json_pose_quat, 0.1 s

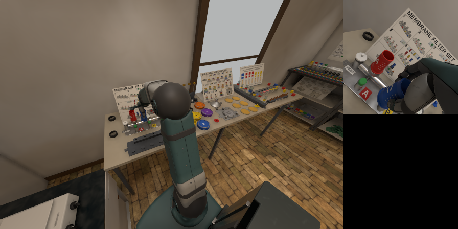R 626 -103 176, 0 1 -100, 98 -21 0, 34, tips 15 22 124, 24 70 125, 6 72 126. Base. Head -38 41. Camera 7 121 709, 60 -47 -65, -62 -79 0
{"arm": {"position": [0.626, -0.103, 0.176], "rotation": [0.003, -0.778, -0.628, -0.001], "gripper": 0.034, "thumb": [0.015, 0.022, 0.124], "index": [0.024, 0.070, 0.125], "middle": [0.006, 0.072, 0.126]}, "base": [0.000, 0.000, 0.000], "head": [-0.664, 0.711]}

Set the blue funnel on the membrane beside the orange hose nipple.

{"arm": {"position": [0.636, -0.155, 0.184], "rotation": [-0.002, -0.802, -0.597, -0.002], "gripper": 0.019, "thumb": [0.016, 0.031, 0.123], "index": [0.024, 0.066, 0.124], "middle": [0.007, 0.066, 0.124]}}
